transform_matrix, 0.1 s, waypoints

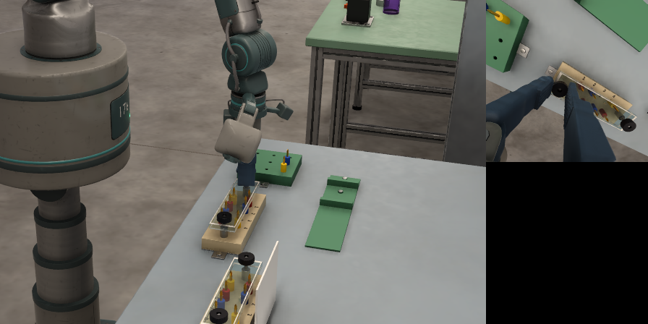R 469 -262 68, 1 -1 -100, 12 -99 1, 25. Camera 601 -1638 752, -9 90 -43, 99 11 3
matrix: 0.993 0.117 0.008 0.469 0.117 -0.993 -0.007 -0.262 0.007 0.008 -1.000 0.068; gripper: 0.025

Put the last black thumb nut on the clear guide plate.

matrix: 0.955 -0.296 0.007 0.464 -0.296 -0.955 0.000 -0.260 0.006 -0.002 -1.000 0.067; gripper: 0.020
